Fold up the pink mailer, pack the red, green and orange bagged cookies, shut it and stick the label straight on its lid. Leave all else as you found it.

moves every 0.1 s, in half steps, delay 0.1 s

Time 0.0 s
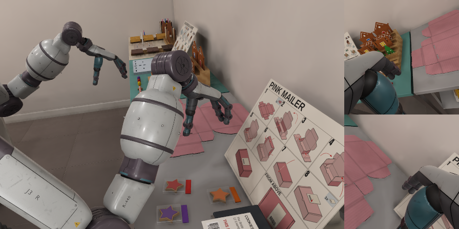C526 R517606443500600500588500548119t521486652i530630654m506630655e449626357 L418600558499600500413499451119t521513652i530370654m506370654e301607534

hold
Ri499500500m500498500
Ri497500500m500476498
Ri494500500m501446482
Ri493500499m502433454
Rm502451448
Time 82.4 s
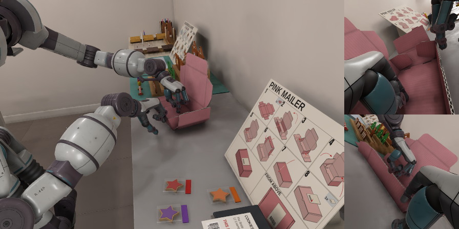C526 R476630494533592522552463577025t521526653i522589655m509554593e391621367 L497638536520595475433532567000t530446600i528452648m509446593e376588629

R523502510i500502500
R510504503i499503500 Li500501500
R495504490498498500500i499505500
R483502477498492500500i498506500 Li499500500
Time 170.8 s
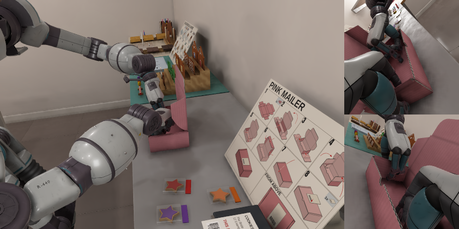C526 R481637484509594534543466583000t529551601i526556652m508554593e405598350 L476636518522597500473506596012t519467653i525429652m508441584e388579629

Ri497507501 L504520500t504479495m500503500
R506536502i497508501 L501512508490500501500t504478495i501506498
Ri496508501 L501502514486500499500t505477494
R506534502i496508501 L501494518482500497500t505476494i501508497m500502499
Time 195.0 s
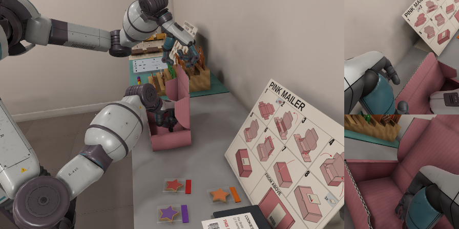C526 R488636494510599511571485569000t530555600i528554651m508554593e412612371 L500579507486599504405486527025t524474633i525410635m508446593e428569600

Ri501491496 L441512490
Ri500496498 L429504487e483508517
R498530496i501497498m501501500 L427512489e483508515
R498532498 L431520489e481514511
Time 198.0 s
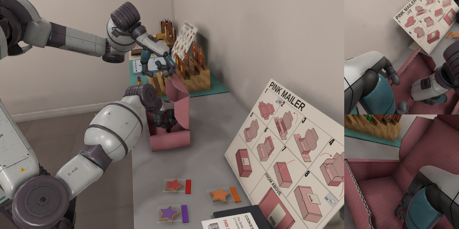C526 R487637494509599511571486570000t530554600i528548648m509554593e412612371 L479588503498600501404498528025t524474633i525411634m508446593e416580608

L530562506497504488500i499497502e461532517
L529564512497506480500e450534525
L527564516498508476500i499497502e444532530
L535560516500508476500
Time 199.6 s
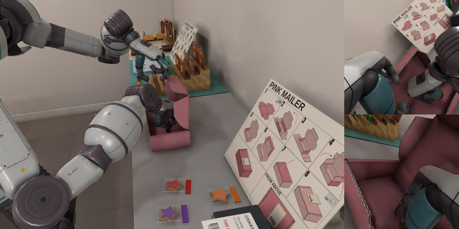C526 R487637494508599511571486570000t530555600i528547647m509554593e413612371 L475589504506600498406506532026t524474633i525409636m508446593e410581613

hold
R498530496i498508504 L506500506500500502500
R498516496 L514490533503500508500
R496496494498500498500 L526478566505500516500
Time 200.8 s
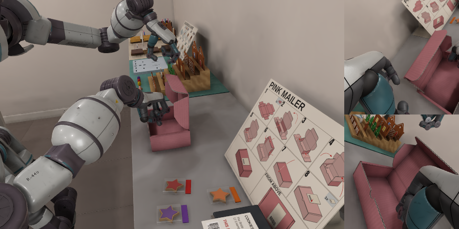C526 R477616472520597510558480579000t530554600i526559653m509554592e404590343 L483578531484599505407483532025t524474633i525410636m508446593e408567622

R492482405485496515500
R496490404487498515500
R500494402487500515500
R502498408487500515500
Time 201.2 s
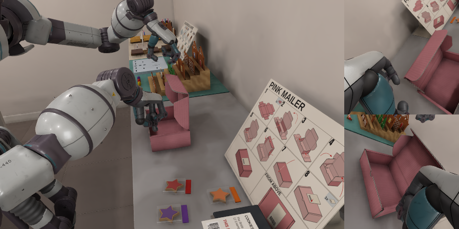C526 R475613455513599501557492582000t530554600i526560654m509554592e401578333 L483578530484599505407483532025t524474633i525410636m508446593e408567622

R502498442
hold
R500502498498500502500
hold
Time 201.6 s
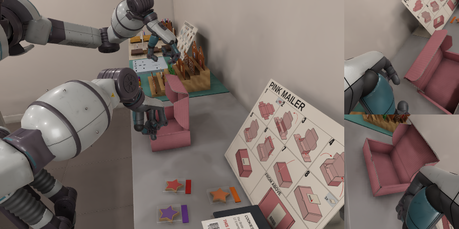C526 R475612442506600496557500582000t530554600i526559654m509554592e397568326 L483579530484599505407483532025t524474633i525410636m508446593e408567622

hold
hold
hold
L498502500
L496500500
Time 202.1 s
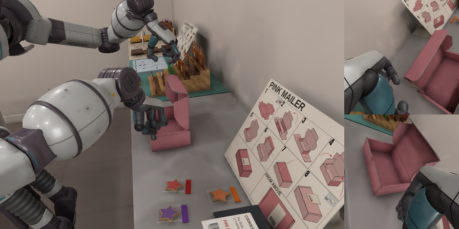C526 R475612442506600495557501582000t530554600i526559654m509554592e398568327 L483579530484599505407483532025t524474633i525410636m508446593e408567622

hold
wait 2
L500502500i500499500
Lt500503505i499495507
Lt500514515i497482516
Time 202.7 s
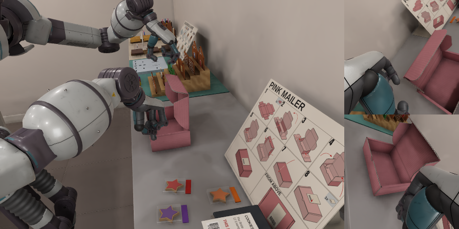C526 R475612442506600495557501582000t530554600i526559654m509554592e398568327 L483579530484599505407483532026t524474634i525409636m508446593e408567622

Lt502528519i497469517
Lt498532513i498469509
Lt498525504i500484502
Lt497513499i501493499
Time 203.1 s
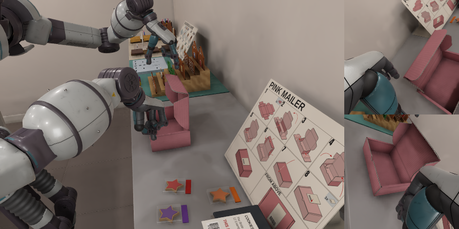C526 R475612442506600495557501582000t530554600i526559654m509554592e398568327 L483579530484599505407483532074t524505653i521374654m508446593e408567622

hold
Lt499502499
hold
Ri500502501
Rt499502509i499513504m500500507
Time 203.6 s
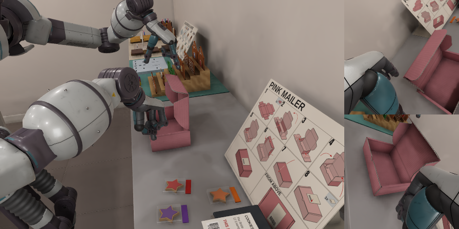C526 R475612442506600495557501582000t530554600i526560654m509554592e398568327 L483579530484599505407483532084t522513652i522371653m508446593e408567622

Rt497488537i498529505m499506528
Rt493457553i498555502m497534553
Rt493435540i503553499m496562553
Rt495444516i505537497m495565532
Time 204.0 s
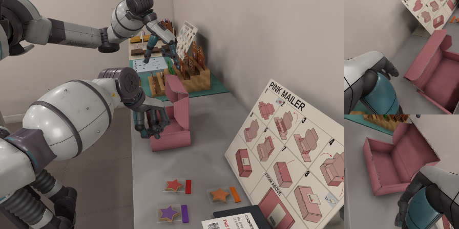C526 R475612442506600495557501582010t527543637i524586659m507561623e398568327 L483579530484599505407483532085t522514652i522371653m508446593e408567622

Rt498471499i505521495m502537508
Rt499489497m502521499
hold
hold
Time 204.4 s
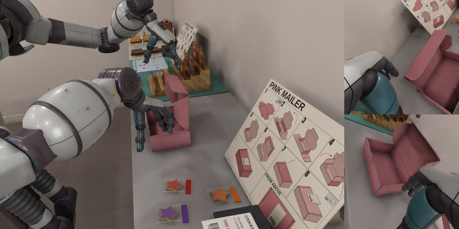C526 R475613442506600495557501582116t522488652i529628654m505623655e398568327 L483579530484599505407483532085t522514652i522371653m508446593e408567622

Rt500499500m500502500
hold
hold
hold
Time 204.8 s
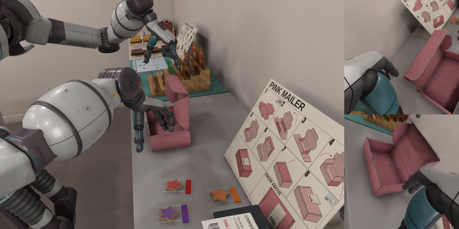C526 R475612442506600495557501582119t521486652i529630653m506630654e398568327 L483579530484599505407483532085t522514652i522371653m508446593e408567622

hold
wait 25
R512504473502484502500t500502501i500493501m500497500
R524506445504470504500t500506501i500491501m500494500
R531504430504464504500t500509501i500492501m500491500
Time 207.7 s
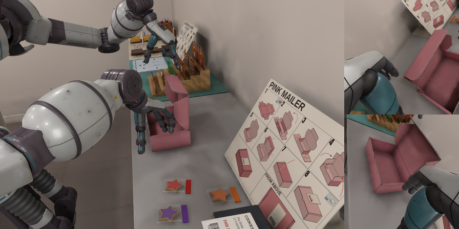C526 R476613438505600496551501586119t521487652i529625654m506629654e397566326 L483579531484599505407483532085t522514652i522371653m508446593e408567622

R531504430504464504500t500506501i500494500m500490500
R533504432506464504500t500504501m500495500
R532506434506464504500m500496500
R530506436504464504500
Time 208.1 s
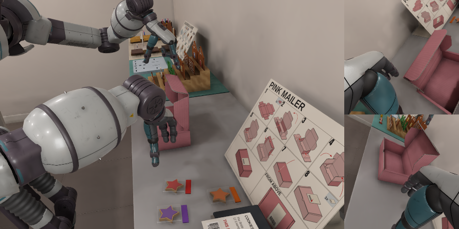C526 R484614422503600501523498597102t521495654i529617654m506619654e395560323 L483579530484599505407483532085t522514652i522371653m508446593e408567622

R528504440502466504500
R518502463500480504500t500500499
R507502486500492502500t500502499
Rt500503499
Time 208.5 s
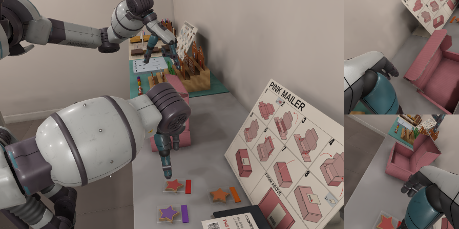C526 R488615414500600504507496600101t522496654i529617654m506618654e397562324 L483579530484599505407483532085t522514652i522371653m508446593e408567622

R498500502498500500500t500501500i500498500m500499500
Rt500501500i501500500
hold
Ri500501500
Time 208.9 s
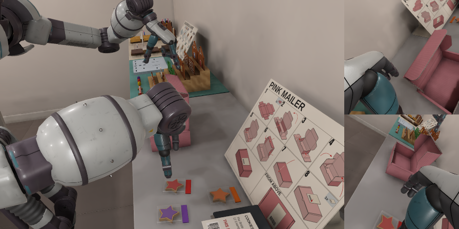C526 R488615414500600503506497600098t522498653i530617654m506617654e397562324 L483579530484599505407483532085t522514652i522371653m508446593e408567622

hold
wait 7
R500544500t500503500i500496500m500497500e498506502
R500584500500502500500t500507500i500494500m500495500
R500596498t500505500i500494500m500495500
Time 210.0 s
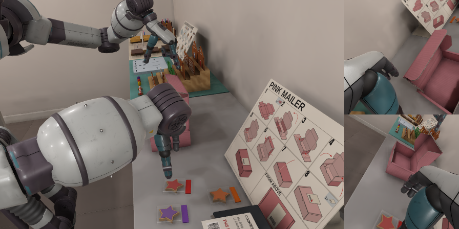C526 R488618414500600503507497600097t522499653i530616654m506616654e397562324 L483579530484599505407483532085t522514652i522371653m508446593e408567622

R500580498t500505500i500494500m500495500
R500556500t500505500i500495500m500495500
R498536502m500495500
R498518500t500506500i500495500m500498500
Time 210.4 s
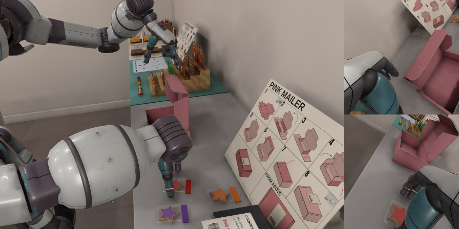C526 R488636414500600503507497600081t522507653i529608654m506609654e396569327 L483579530484599505407483532085t522514652i522371653m508446593e408567622

Rt500514500i500491500m500496500
Rt500502500i500501500m500499500
hold
Ri500505500
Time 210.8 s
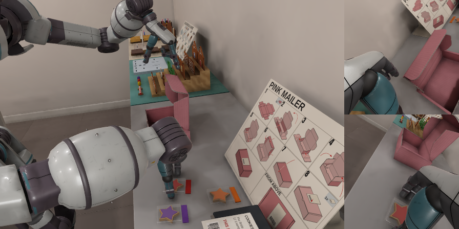C526 R487636414500600501507499600073t521509653i529602654m506606654e396569327 L483579530484599505407483532085t522514652i522371653m508446593e408567622

Rm500501500
hold
R500506500t500505500i500496500m500497500
R500504500t500507500i500494500m500495500
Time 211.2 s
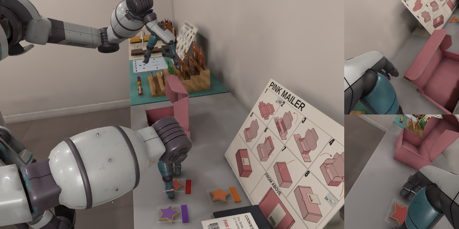C526 R488636414500600501508499600077t521508653i530606654m506606654e396569327 L483579531484599505407483532085t522514652i522371653m508446593e408567622

R500502500
R500502500i500495500m500495500 L500500500
Rt500506500i500495500m500495500
Ri500495500m500495500
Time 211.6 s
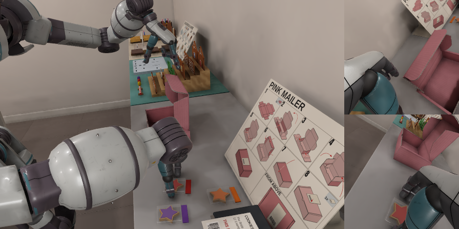C526 R488636414500600502507498600066t521512653i529599654m506599654e396569327 L483579530484599505407483532085t522514652i522371653m508446593e408567622

Rt500506500i500495500m500495500
Ri500495500m500495500
Rt500506500i500496500m499495500
Ri500496500m499495500
